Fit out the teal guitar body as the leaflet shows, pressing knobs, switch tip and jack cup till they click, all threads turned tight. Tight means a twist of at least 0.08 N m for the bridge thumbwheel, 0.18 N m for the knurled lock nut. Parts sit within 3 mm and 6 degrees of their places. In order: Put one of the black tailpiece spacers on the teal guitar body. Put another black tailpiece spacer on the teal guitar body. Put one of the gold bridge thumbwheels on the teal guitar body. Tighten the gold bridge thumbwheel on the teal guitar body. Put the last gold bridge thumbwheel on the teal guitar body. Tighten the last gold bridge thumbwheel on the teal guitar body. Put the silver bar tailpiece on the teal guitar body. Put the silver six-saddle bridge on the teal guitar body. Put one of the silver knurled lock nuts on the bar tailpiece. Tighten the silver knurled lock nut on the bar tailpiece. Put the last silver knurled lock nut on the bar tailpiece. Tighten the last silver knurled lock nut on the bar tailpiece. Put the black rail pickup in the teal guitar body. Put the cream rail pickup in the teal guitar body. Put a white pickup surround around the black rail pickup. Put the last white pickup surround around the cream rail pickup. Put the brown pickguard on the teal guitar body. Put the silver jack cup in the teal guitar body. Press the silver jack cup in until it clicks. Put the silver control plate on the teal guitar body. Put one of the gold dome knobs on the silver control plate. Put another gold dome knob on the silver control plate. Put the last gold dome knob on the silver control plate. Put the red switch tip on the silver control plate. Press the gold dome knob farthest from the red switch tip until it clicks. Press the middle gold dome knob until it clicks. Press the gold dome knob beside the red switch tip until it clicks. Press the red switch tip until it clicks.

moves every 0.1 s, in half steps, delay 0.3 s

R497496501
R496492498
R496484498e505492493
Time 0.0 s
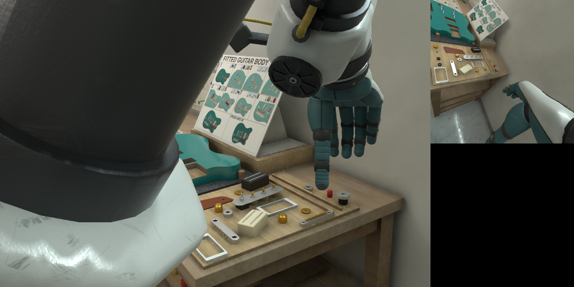C516 R538544367500600500544500590096t515488623i521606624m504606625r487607622l472604602e524455274

R496472498e508480492
R496458498501500498500e508466492
R495448496503500499500e502460490
R495430496503500499500e491452481
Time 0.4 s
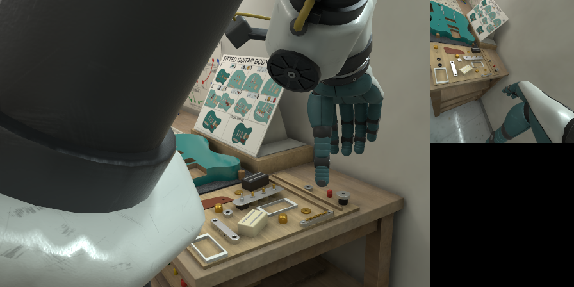C516 R538541367500600500544500590096t515488623i521606624m504606625r487607622l472604602e523452274

R493428495503500499500e492452479
R493434495503500497500e497454481
R495442496e503460484
R497442497503500499500e503458484
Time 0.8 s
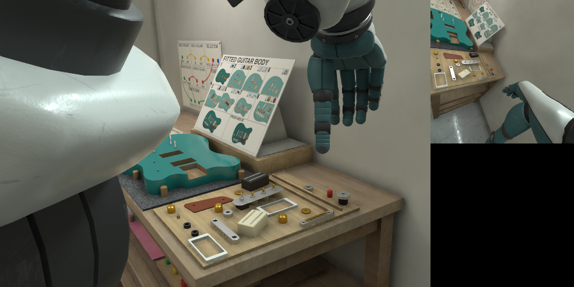C516 R537530366501600502544498590096t515488623i521606624m504606625r487607622l472604602e522445272

R497440497e501458483
R495442498501500498500e502458486
R495444498501500498500e503456488
R495444498501500498500e503458488
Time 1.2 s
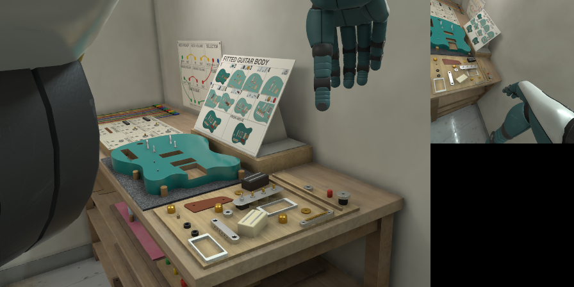C516 R537517365502600504544496590096t515488623i521606624m504606625r487607622l472604602e520434269

R496444498e504458486
R496444498e505458489
R496444500500500500500e505458489
R496448500e506458492
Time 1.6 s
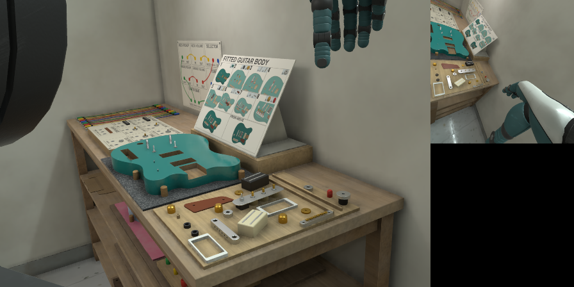C516 R536506364503600505544494590096t515488623i521606624m504606625r487607622l472604602e519424267

R497458501500500500500e512464497
R497468503e521474496
R497482503e519488495
hold
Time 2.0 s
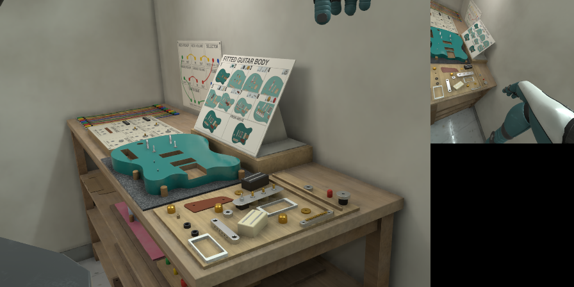C516 R536495364503600506544493590096t515488623i521606624m504606625r487607622l472604602e518414266

hold
hold
hold
hold
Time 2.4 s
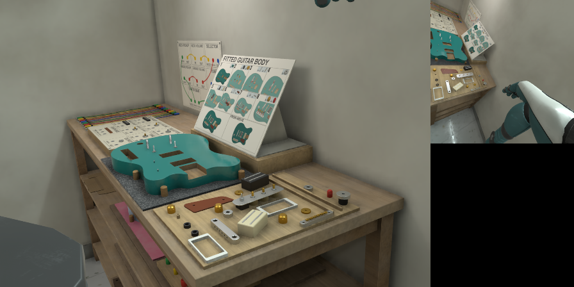C516 R536492364503600506544493590096t515488623i521606624m504606625r487607622l472604602e521409266

hold
B501502499
B502507498
B504512496
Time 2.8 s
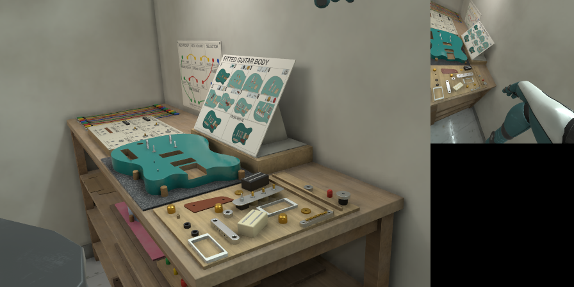C516 R536492364503600506543493590096t515488623i521606624m504606625r487607622l472604602e520409266

R493496506 B506517495
B508522493
B510528491
B511533490
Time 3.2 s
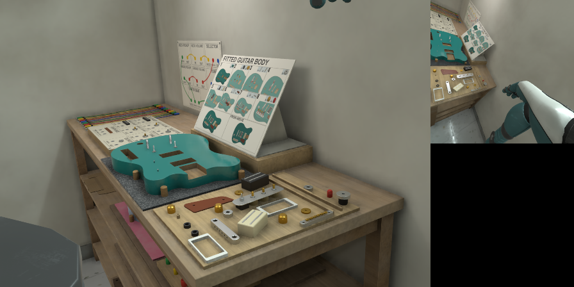C516 R534492366503600506544493589096t515488623i521606624m504606625r487607622l472604602e516409269

B513537488
B514541487
B516545485
B517548485
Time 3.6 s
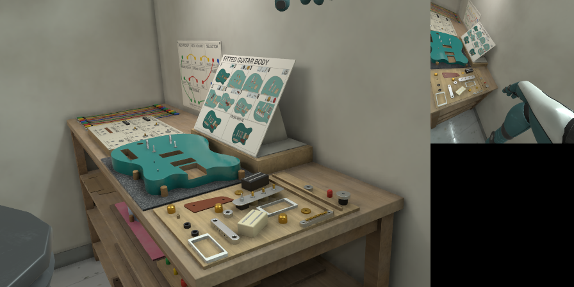C516 R525492373503600506547493588096t515488623i521606624m504606625r487607622l472604602e505409277

B519552484
B521557482
B521559481
B522562480
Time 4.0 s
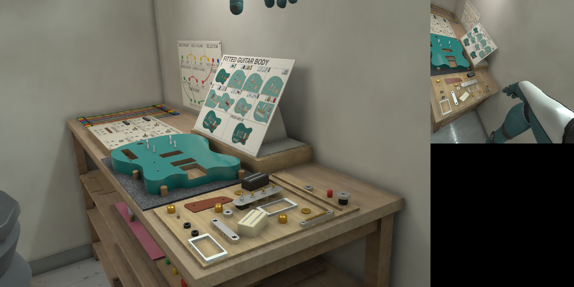C516 R516492383503600506551493586096t515488623i521606624m504606625r487607622l472604602e493409286

B523564479
B524566479
B525568478
B525570478
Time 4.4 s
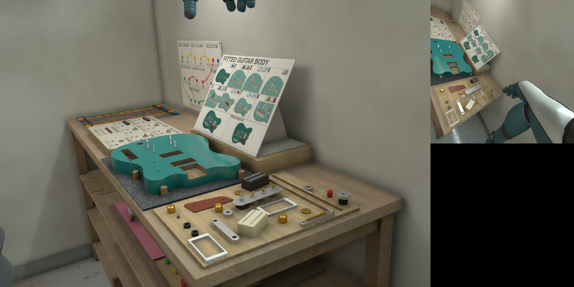C516 R500492400504600506556493583096t515488623i521606624m504606625r487607622l472604602e469409306

B526570477
B526570478
B526571477
B525571477
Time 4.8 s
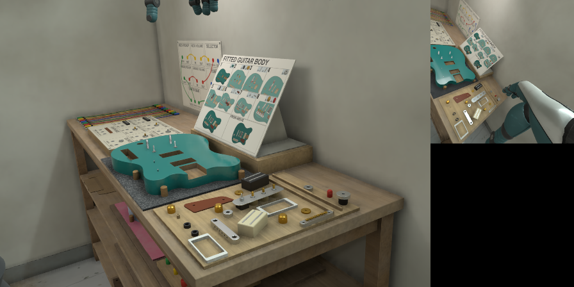C516 R487492417504600505561493579096t515488623i521606624m504606625r487607622l472604602e454409322

B525570478
B525569478
B525567478
B524565479
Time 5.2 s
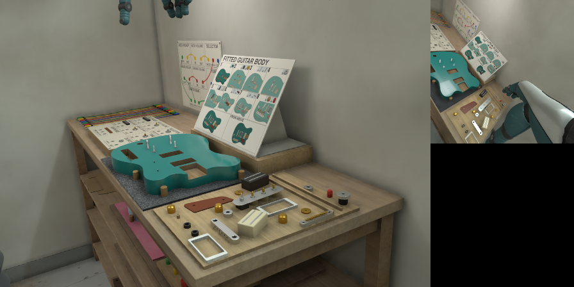C516 R471492439504600505567493574096t515488623i521606624m504606625r487607622l472604602e429409349

B523563480
B521560481
B520558482
B519555483
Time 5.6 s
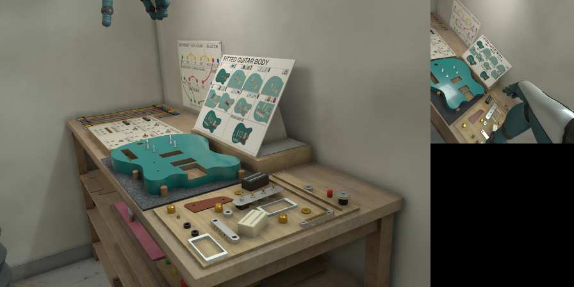C516 R461492456505600505571493570096t515488623i521606624m504606625r487607622l472604602e416409366

B518550484
B517547485
B516543486
B514538487
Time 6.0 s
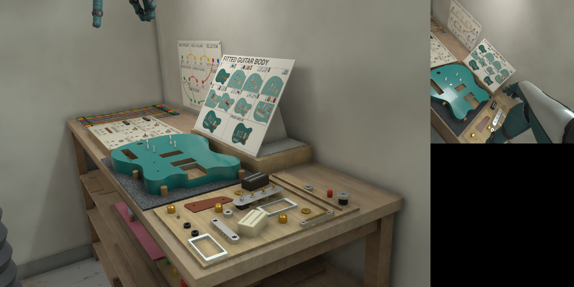C516 R452492473505600505574493566096t515488623i521606624m504606625r487607622l472604602e401409386

B512534489
B510530491
B508525492
B507519494
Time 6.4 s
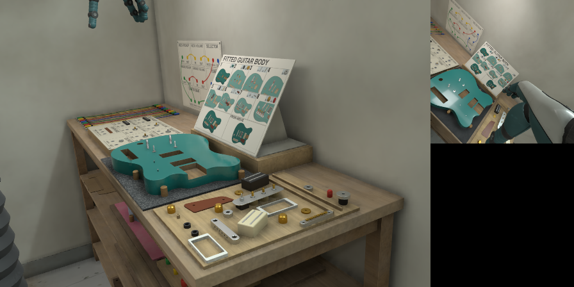C516 R446492486505600504577494563096t515488623i521606624m504606625r487607622l472604602e391410402

B505515495
B503509497
B501504499
hold
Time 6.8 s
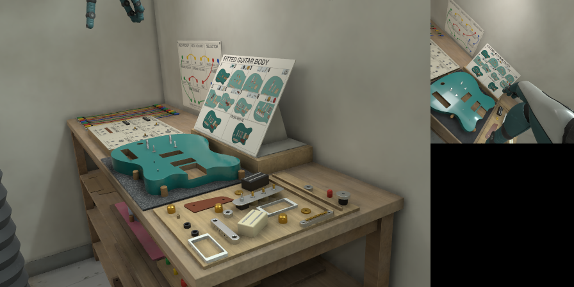C516 R442492494505600504579493561096t515488623i521606624m504606625r487607622l472604602e385410412

hold
hold
hold
hold
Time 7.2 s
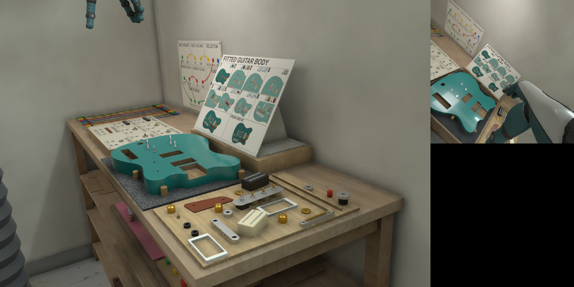C516 R442492494505600504579493561096t515488623i521606624m504606625r487607622l472604602e385410413

hold
hold
hold
hold
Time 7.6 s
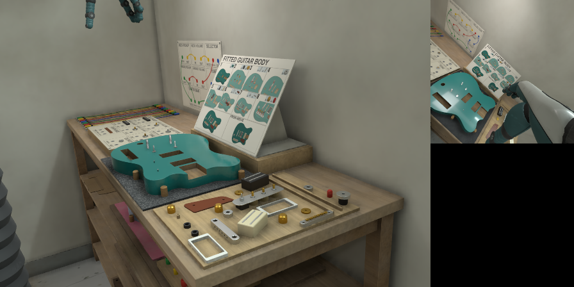C516 R442492495505600504579493561096t515488623i521606624m504606625r487607622l472604602e384409414

hold
R501494503
R507492503501500498500
R513488499502500495500
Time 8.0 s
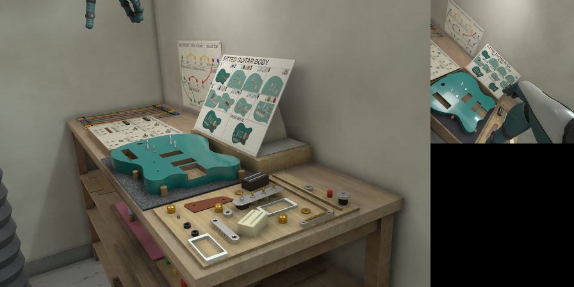C516 R442492494505600504579493561096t515488623i521606624m504606625r487607622l472604602e384409414

R519486497504500495500
R527484494505500493500
R532482492506500492500
R537480490506500492500
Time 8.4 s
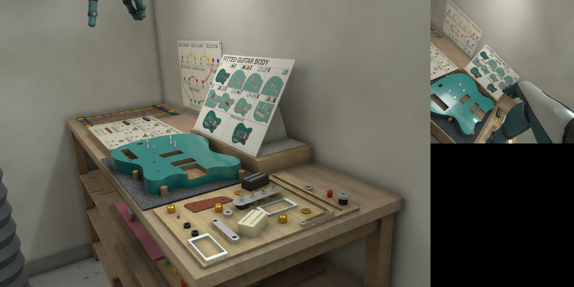C516 R445490494507600506579490561096t515488623i521606624m504606625r487607622l472604602e386411411

R541478487507500490500
R547478483507502490500
R552480477507504488500
R556484472509506489500
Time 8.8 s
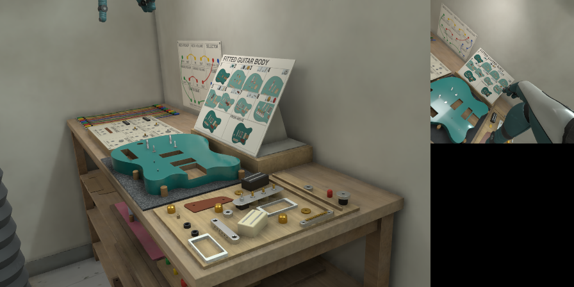C516 R452487492512599510578484561096t515488623i521606624m504606625r487607622l472604602e389416406

R561488466509506489500
R564490458507508490500
R564496454505510489500
R566504450507512490500
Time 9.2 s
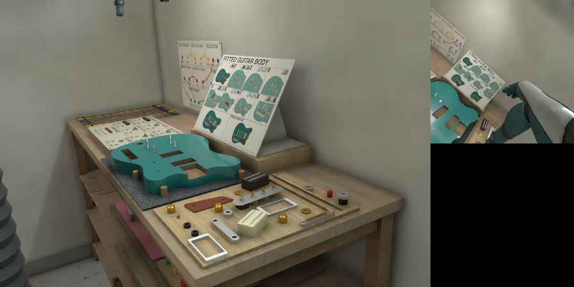C516 R464484487520597516578474557096t515488623i521606624m504606625r487607622l472604602e394427397

R565514446506514492500
R564524443505516493500
R562536438502516495500
R559546436501516498500
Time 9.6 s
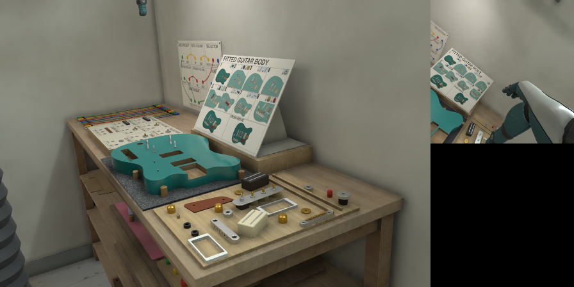C516 R478484477528594519580466550096t515488623i521606624m504606625r487607622l472604602e400443388

R553556438500518500500
R548566440501518503500
R540576443500518504500
R534584447497518507500
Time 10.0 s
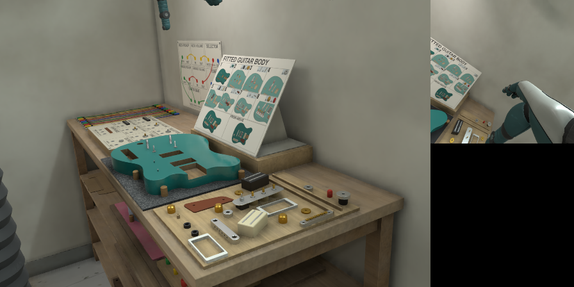C516 R492493463532593517584464539096t515488623i521606624m504606625r487607622l472604602e404464382

R525594452496516509500e496592514
R519596458495514511500
R510600467496514514500
R503600473494512513500
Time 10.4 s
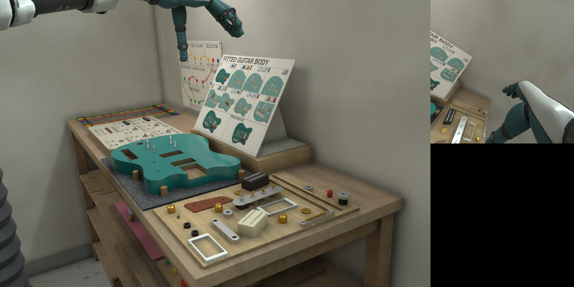C516 R500510450530595512590468529096t515488623i521606624m504606625r487607622l472604602e405486383

R495598481495510515500
R489594484495510515500
R486588492495508515500
R482584496494506515500
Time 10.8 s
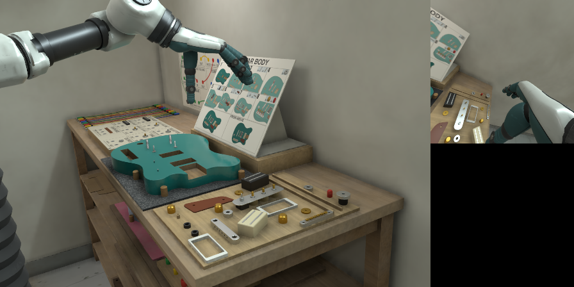C516 R502532443521597507595477521096t515488623i521606624m504606625r487607622l472604602e404506388

R480578500494504515500
R479568502496504514500
R481558505497502512500
R482546505498502510500
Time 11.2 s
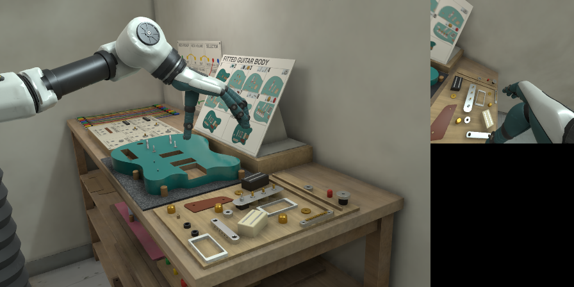C516 R499551441510599503598489516096t515488623i521606624m504606625r487607622l472604602e402520394

R484538506497502507500
R487526505498500505500
R491516505498500504500
R495506502
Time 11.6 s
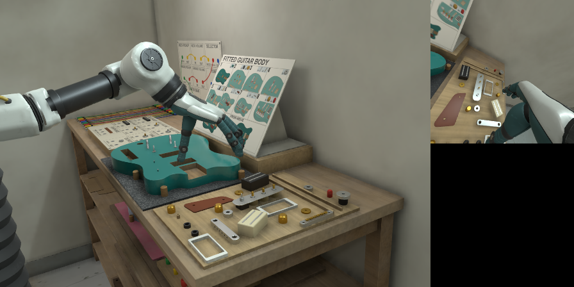C516 R495563442502600501599498515096t515488623i521606624m504606625r487607622l472604602e399528399

hold
hold
hold
hold
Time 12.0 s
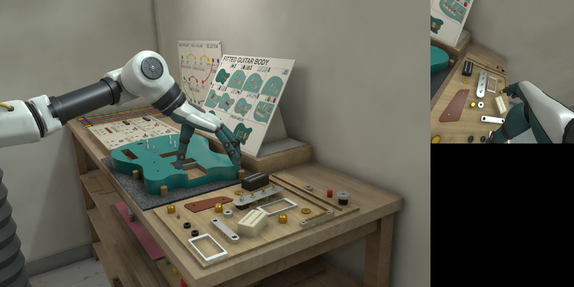C516 R494567442500600500599500515096t515488623i521606624m504606625r487607622l472604602e398531402

hold
R497494503
R497492503
hold
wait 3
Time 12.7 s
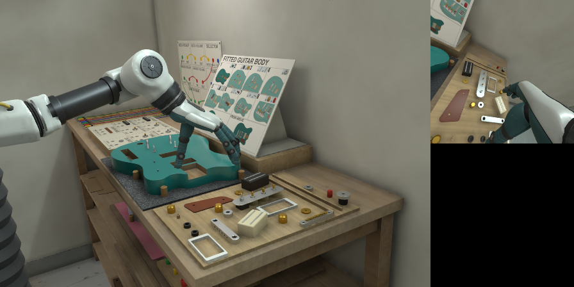C516 R493566442500600500599500515096t515488623i521606624m504606625r487607622l472604602e398531401

Ri498500500m500487500r500495501
Ri496500500m500461491r500472499l501485506
Ri495500500m501444468r501440477l505454502
Rm502454454r502442452l507437477
Ri498500500m502477460r505467448l506453454
Rm501494479r503492468l504481457
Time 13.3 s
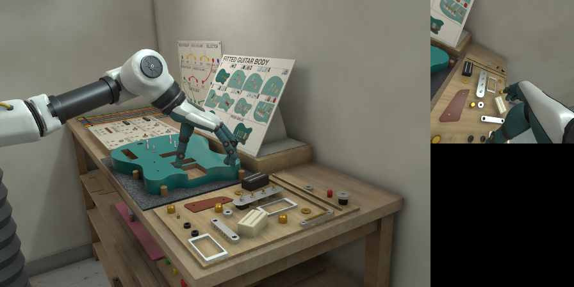C516 R493566442500600500599500515083t515488623i517606624m504566615r485574619l473585609e398531401

Rr500499492l500499479
Rr500500498l501500496
R496496500500498500500t500509501i500491501r499500498l501501498
R489494500500494500500t500512501i500489501
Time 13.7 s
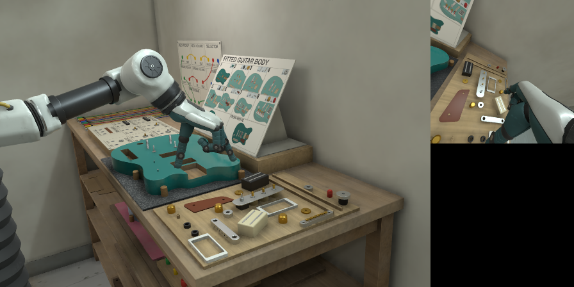C516 R493566442500600500599500515072t515488623i516605624m506544575r491540569l478538562e398531401

R484494497500490500500t500513501i500487500r500500498l500501498
R480496496500484500500t500510497i499487491
R476500494500482500500t500511490i500486484
R476506496500482500500t501513483i501488484
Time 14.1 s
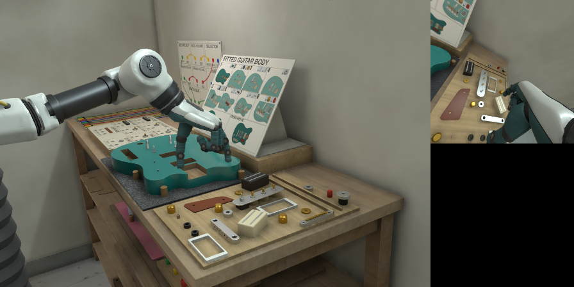C516 R492566442500600500598500517057t515498624i516595625m506544575r490540567l479539560e398530400

R475512498500482500500t501510486i502490491
R475518498500482500500t500511491i501490497
R476526496500482500500t500511497i501489500
R478536495502484501500t501511499i500495500
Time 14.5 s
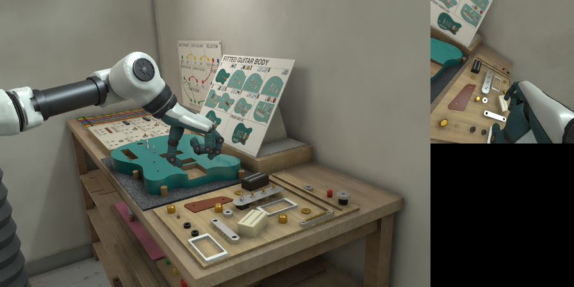C516 R488567441500600500596500530032t516513612i516578609m506544575r490540566l479539560e396523391

R482542496502486501500i500498500
R486546498500490500500t500502498i501494497m500500499r500500499l500500499
R489548500500492500500t500495500i501497500r499500500l501500500
R491550500500494500500t501500500i500499500r499500500l501500500
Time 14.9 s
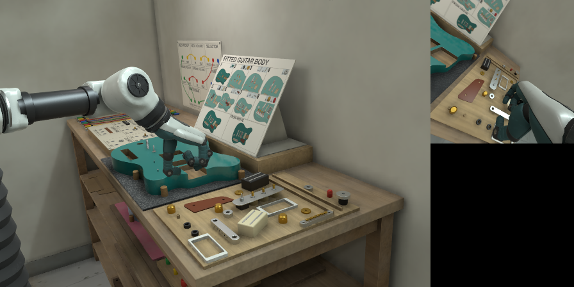C516 R483575439500600500591500542014t517527607i517568608m506544575r490540566l479539560e393519386

R493548501500496500500t500502500i500498500r500501500
R495546502t501515495i502487494m500500498r500501498l500500498
R496542500498498499500t500501500i500499500m500500501r501500500l499500500
R496538500t500499501i499504502m500500501r500500501l500500501
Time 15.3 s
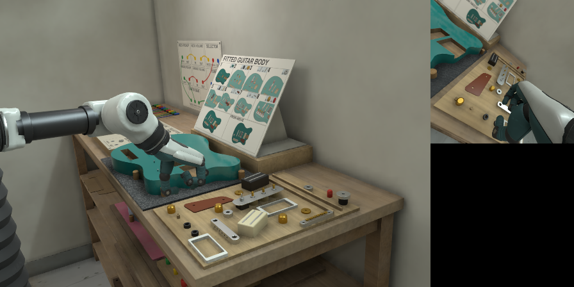C516 R481585439500600500589500546013t518526607i518565607m506543574r490540566l479539559e390525388

R497532501
R499524502
R499518502
hold
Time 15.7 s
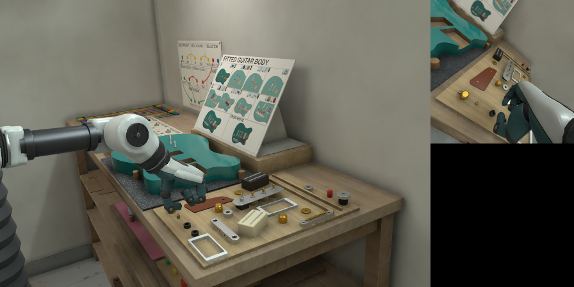C516 R481594439500600500588500547008t518530606i518563607m506543574r490540566l478539560e388533393

hold
hold
hold
hold
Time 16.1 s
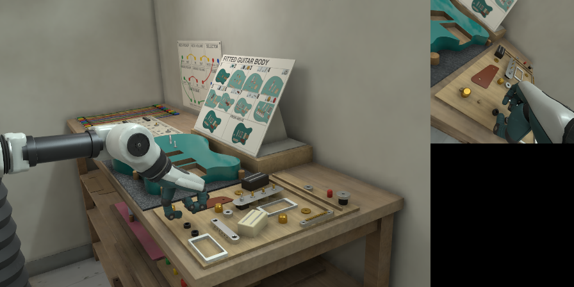C516 R481598439500600500588500547010t517529606i517565608m506543574r490541566l479539560e387536396

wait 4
R497498501
R497502503
R496506505
R496508505
R497508501
R500508500
R499508502
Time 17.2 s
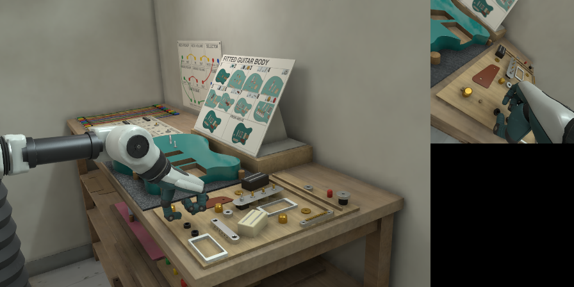C516 R480599439500600500588500547010t517529606i517565608m506543574r490541566l479539560e386537397

R499508502
R497508501
R497506501
R499506502
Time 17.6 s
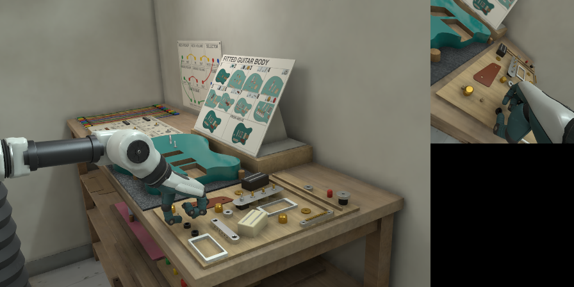C516 R481601439500600500588500547010t517529606i517565608m506543574r490541566l479539560e386538398

R499506502
R499508502
R499508502
R499508502
